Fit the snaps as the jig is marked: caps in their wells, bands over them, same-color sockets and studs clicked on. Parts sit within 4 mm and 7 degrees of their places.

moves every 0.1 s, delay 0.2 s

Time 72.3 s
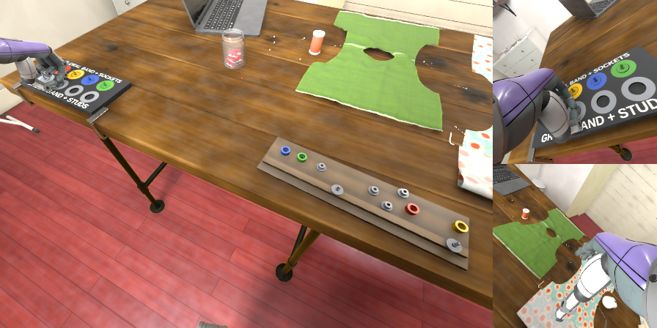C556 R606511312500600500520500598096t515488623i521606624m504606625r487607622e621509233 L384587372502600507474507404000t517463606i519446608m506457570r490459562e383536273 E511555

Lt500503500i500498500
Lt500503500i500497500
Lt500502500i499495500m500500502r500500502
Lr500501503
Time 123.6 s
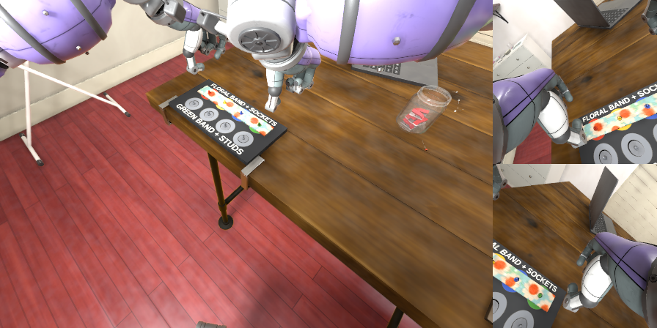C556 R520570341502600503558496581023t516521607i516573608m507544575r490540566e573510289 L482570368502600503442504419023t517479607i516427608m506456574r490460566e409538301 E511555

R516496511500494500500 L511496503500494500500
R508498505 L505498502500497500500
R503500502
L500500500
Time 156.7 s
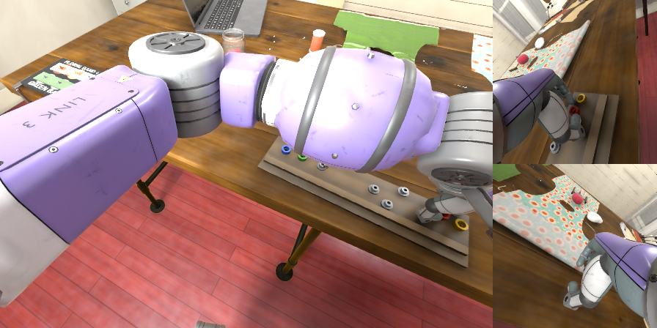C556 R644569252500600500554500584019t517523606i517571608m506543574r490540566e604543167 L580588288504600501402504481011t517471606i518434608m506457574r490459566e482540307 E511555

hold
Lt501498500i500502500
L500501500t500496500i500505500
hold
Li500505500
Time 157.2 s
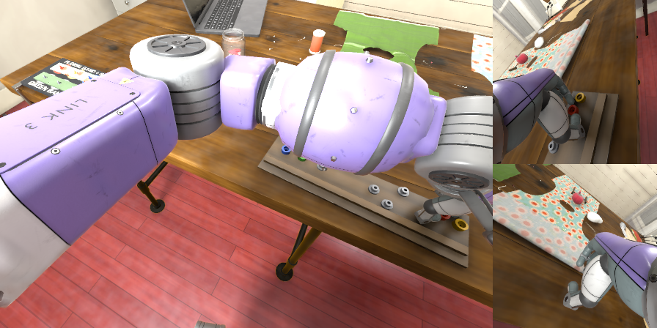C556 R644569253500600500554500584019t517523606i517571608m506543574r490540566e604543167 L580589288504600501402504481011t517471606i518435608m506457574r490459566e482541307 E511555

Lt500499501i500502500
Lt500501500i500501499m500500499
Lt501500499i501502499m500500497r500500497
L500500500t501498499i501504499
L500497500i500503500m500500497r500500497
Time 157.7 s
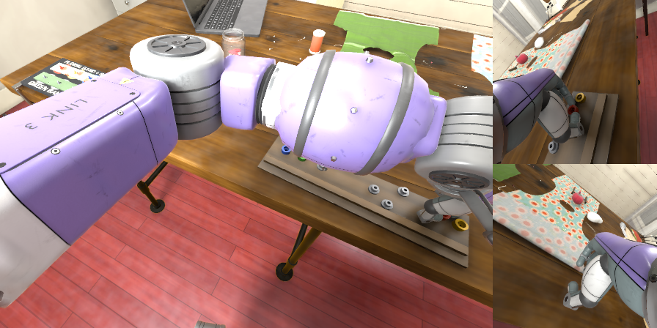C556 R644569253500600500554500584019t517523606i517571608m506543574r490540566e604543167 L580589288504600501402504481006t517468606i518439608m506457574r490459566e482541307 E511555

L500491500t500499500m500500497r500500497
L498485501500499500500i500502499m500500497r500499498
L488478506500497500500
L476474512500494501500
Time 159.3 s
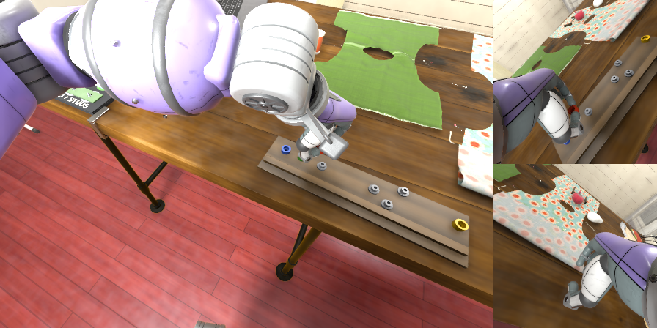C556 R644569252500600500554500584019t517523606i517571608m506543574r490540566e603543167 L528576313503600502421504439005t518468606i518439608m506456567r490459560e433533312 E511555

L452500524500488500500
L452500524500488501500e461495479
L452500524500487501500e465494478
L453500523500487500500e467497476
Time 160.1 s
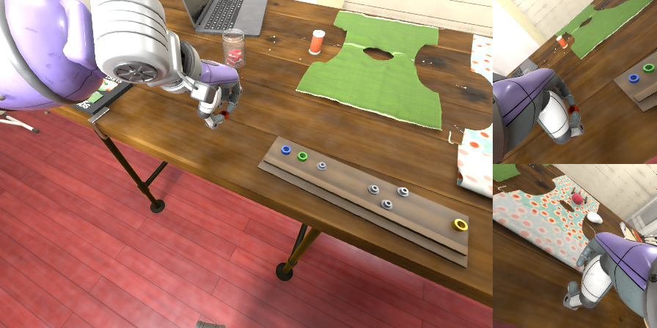C556 R644569253500600500554500584019t517523606i517571608m506543574r490540566e603543167 L487577334502600503449504414005t518468606i518439608m506456567r490459559e399532294 E511555

L453500524500487500500
L453500524500487501500
L452500524500487501500
L452500524500488500500
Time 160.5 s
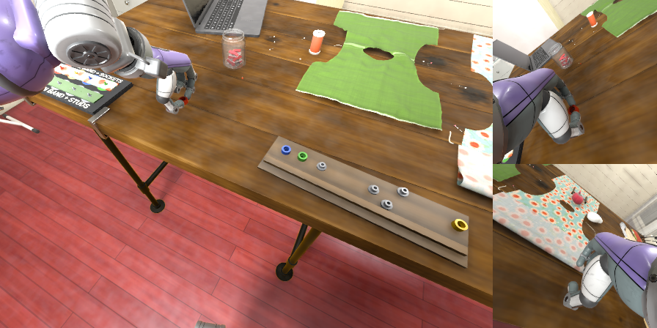C556 R644569253500600500554500584019t517523606i517571608m506543574r490540566e604543167 L469577343501600503465503407005t518468606i518439608m506456567r490459559e390531284 E511555

L453500523500488500500e491495487
L452500524501487500500e493496489
L453500523501487500500e496498493
L452500524500487501500e497499495
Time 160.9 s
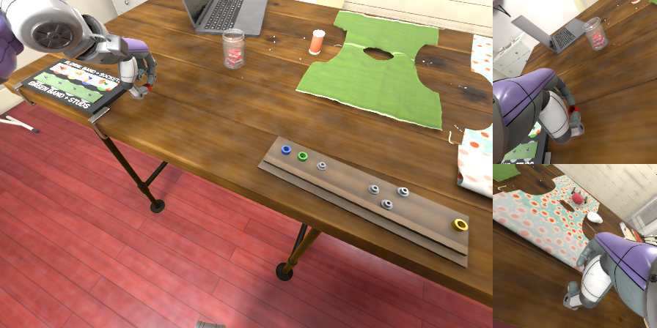C556 R644569253500600500554500584019t517523606i517571608m506543574r490540566e604543167 L445577355500600503485503401005t518468606i518439608m506456567r490459559e385530278 E511555

L452500524500487501500e499498499
L453500524500488500500
L453500524501488500500
L454500523501487501500
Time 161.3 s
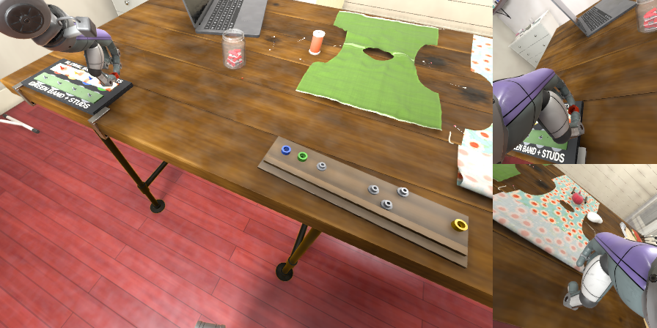C556 R644569253500600500554500584019t517523606i517571608m506543574r490540566e604543167 L424577365500600503505503400005t518468606i518439608m506456567r490459559e384529276 E511555

L453500523500487501500
L453500523500488501500
L452501524501487500500
L454503524501487500500
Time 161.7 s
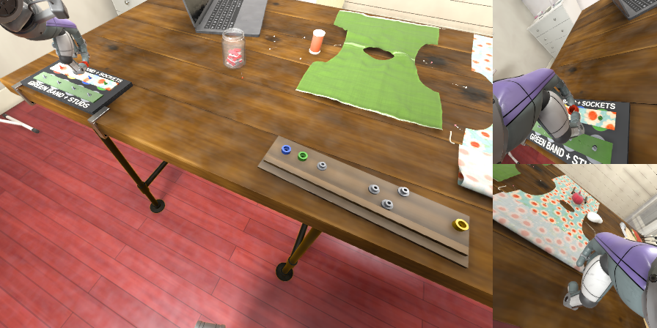C556 R644569252500600500554500584019t517523606i517571608m506543574r490540566e604543167 L406576374499600503521503402005t518468606i518439608m506456567r490459559e385529278 E511555

L460506521500489501500t499498500m500500499
L467508517500491501500
L479509511501494501500
L490509506
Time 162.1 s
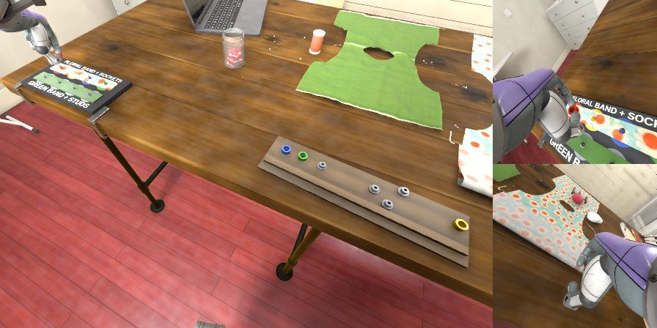C556 R644569252500600500554500584019t517523606i517571608m506543574r490540566e604543167 L383578385499600502541502409005t518468606i518439608m506456567r490459559e391531286 E511555

L497506502t500498499e502498504
Lm500500501
Lr500500501
L500500500m500500502
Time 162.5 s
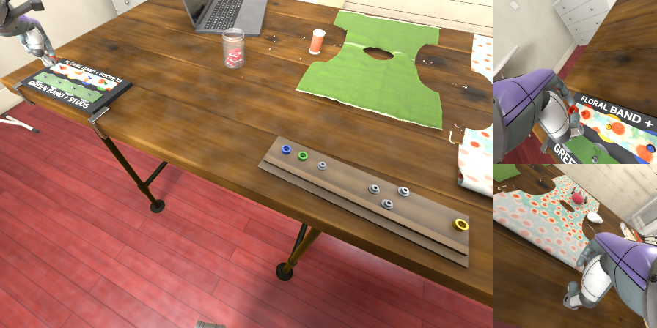C556 R644569253500600500554500584019t517523606i517571608m506543574r490540566e604543167 L377581388499600503546503411005t517468607i518439608m506456566r490459559e395532290 E511555

hold
hold
L503503502
L505506503
L504507502
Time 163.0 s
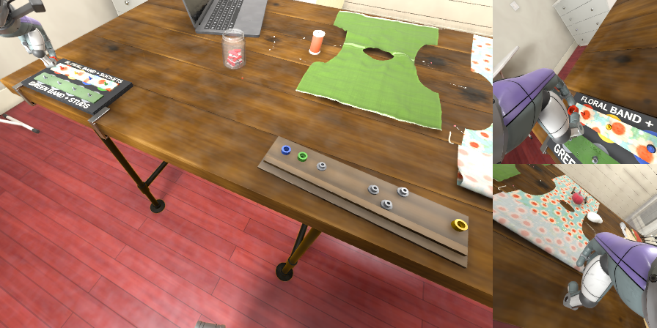C556 R644569253500600500554500584019t517523606i517571608m506543574r490540566e604543167 L377582388498600503545504411005t517468606i518439608m506456568r490459560e394531290 E511555

L501507500
L500506500
L500506500
L500505500
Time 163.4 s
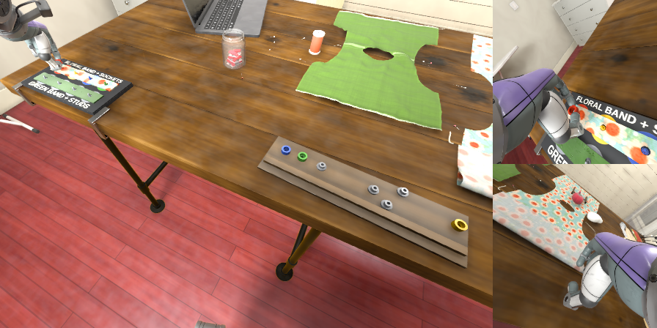C556 R644569253500600500554500584019t517523606i517571608m506543574r490540566e603543167 L379584389498600503546504411005t517468606i518439608m506456568r490459560e395533290 E511555

L500503500t500499499i500503499
Lt500499500i500501500
Lt500501500i500499500
Lt500502500i500499500
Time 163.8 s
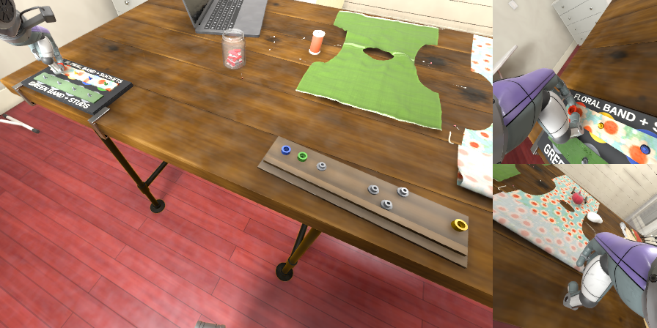C556 R644569253500600500554500584019t517523606i517571608m506543574r490540566e603543167 L379586389498600503546504411005t517468606i518439608m506456568r490459560e395533291 E511555

Lt500503500i500498499
Li500498499
Li500497500m500500501r500500501
Lm500500503r500501503
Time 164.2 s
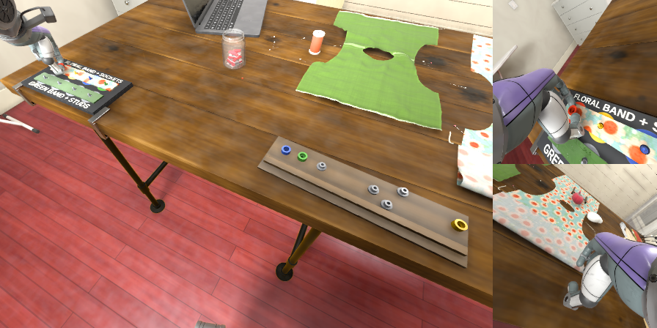C556 R644569253500600500554500584019t517523606i517571608m506543574r490540566e603543167 L379586389498600503545504411007t517469606i518438608m506456568r490459560e395533291 E511555

L499499500t500499500m500500505r500501504
L498494500r500501504
L497490499m500500503
L498492499i499501500r500500502
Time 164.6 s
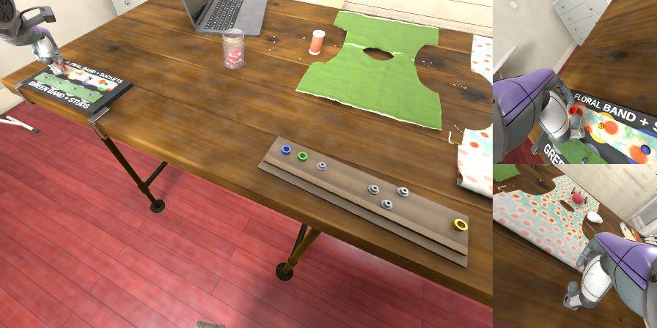C556 R644569253500600500554500584019t517523606i517571608m506543574r490540566e603543167 L378586389498600503545504411010t517471607i518435608m506456571r490459563e395533291 E511555

L500498500
hold
hold
Lt500498500i500503500
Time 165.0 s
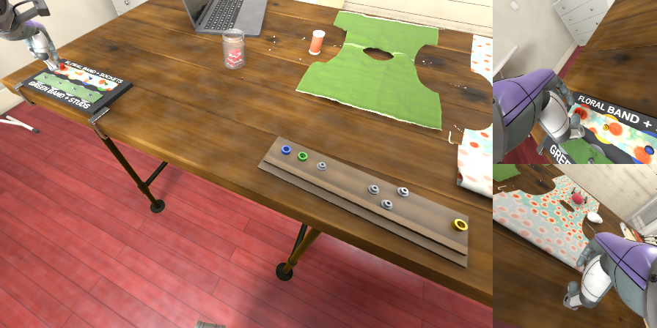C556 R644569253500600500554500584019t517523606i517571608m506543574r490540566e603543167 L378583389498600503545504411009t517470607i517436608m506456574r490460566e395532290 E511555

Lt501495500i501506500
hold
Lt500497500i501506500
Li501506500
Lt500499500i501506500
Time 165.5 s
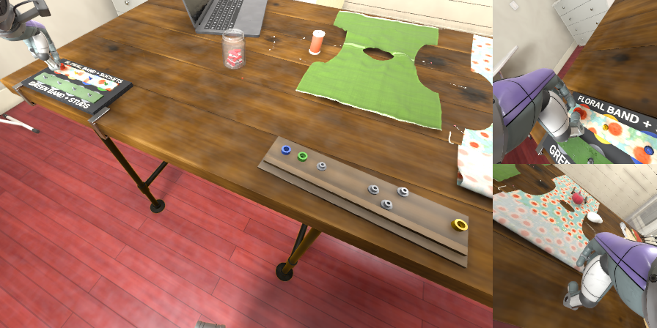C556 R644569253500600500554500584019t517523606i517571608m506543574r490540566e603543167 L378584389498600503545504411003t518466607i518440608m507456574r490460566e395532290 E511555

Lt500498500i500505499
Lt500497500i500503499
L500501500t500496500
L500503500t500496500
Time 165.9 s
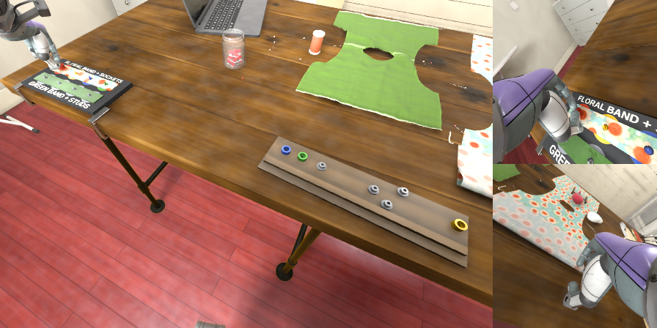C556 R644569253500600500554500584019t517523606i517571608m506543574r490540566e603543167 L378584389498600503545504411000t518464607i519447608m506456574r490460566e395532290 E511555

L500506500t500495500
L500508499t500499499
L499510499t501498498i501504498m500500499r500500499
L499513499t501498498m500500497r500500497
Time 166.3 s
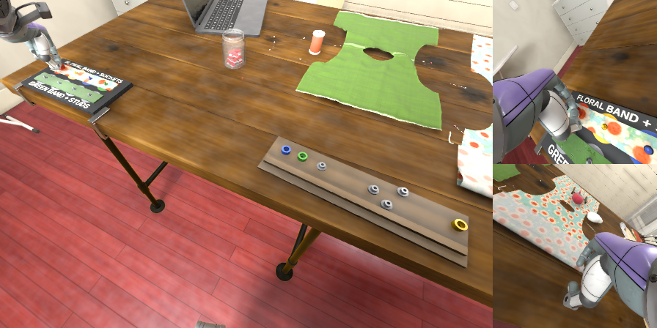C556 R644569253500600500554500584019t517523606i517571608m506543574r490540566e603543167 L378585389498600503545504411000t517460607i519448608m507456574r490460566e395533290 E511555

L499515498
L499515498m500500497r500500497
Lm500500497r500500497
hold
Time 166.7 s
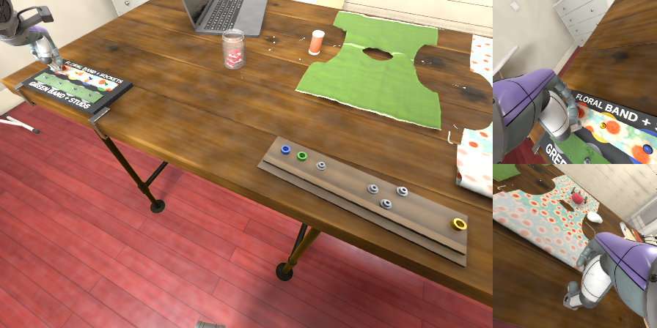C555 R644570253500600500554500584019t517523606i517571608m506543574r490540566e603543167 L378586389499600505546505411000t518460605i520449606m507456572r490460564e395534290 E511555

Lm500500497r500499498
L499513499i500502501
L500507500t500499501i499500501m499500500r500500501
L500499501t500502502i499496502m500500504r500501504
L501492501t500509502i498488502m500500506r500501505
